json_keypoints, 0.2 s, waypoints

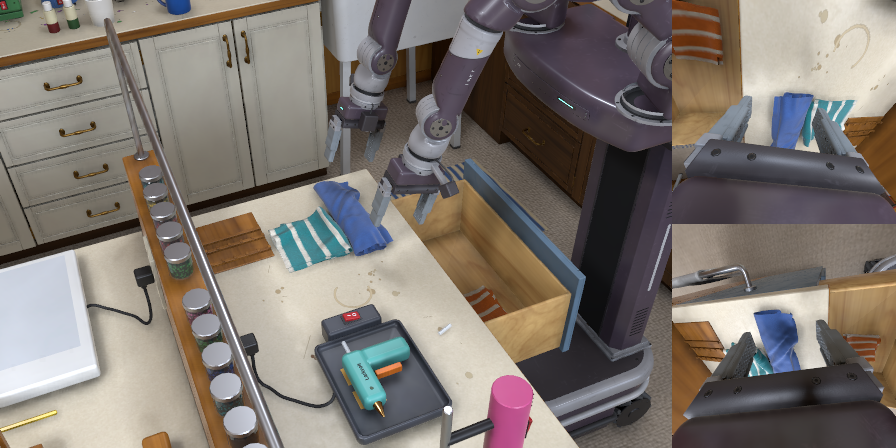R 498 -168 880, 30 1 -95, -95 -2 -30, 85. L 493 62 879, 28 -8 -96, 96 1 28, 85. Base. Camera 964 1046 1780, -25 -72 -64, -93 37 -4
{"right": {"points": [462.2, -169.6, 994.4, 548.3, -166.9, 895.6, 447.7, -168.8, 864.1]}, "left": {"points": [459.5, 72.0, 994.1, 543.6, 62.5, 894.0, 442.4, 61.7, 864.5]}, "base": [0.0, 0.0, 0.000]}

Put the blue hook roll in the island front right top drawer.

{"right": {"points": [477.6, -170.6, 996.4, 557.4, -168.2, 892.4, 455.0, -169.6, 867.3]}, "left": {"points": [475.3, 70.6, 994.0, 553.3, 63.6, 888.9, 450.5, 62.3, 865.6]}, "base": [0.1, -0.2, 0.000]}
